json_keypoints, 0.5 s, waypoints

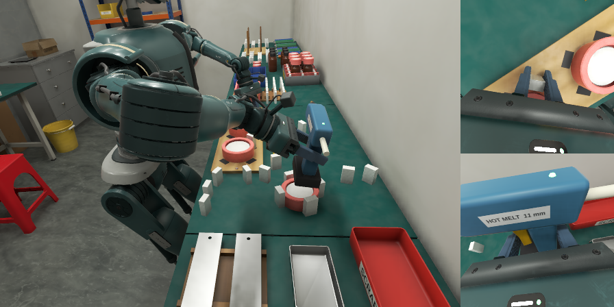R 476 -203 176, 87 -1 -50, -1 -100 0, 58. L 318 335 43, 26 -25 -93, -71 -71 -1, 24. Base. Camera 351 -745 513, -12 84 -52, 99 9 -8
{"right": {"points": [372.5, -202.0, 236.0, 476.8, -164.1, 176.1, 476.1, -242.1, 176.2]}, "left": {"points": [285.8, 365.1, 155.1, 301.9, 319.4, 43.1, 333.2, 350.9, 43.6]}, "base": [0.0, 0.0, 0.000]}

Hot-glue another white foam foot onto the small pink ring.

{"right": {"points": [371.9, -202.2, 237.5, 476.3, -165.4, 177.7, 475.6, -241.0, 177.8]}, "left": {"points": [278.0, 369.9, 155.9, 294.2, 324.5, 43.9, 324.8, 354.8, 44.3]}}
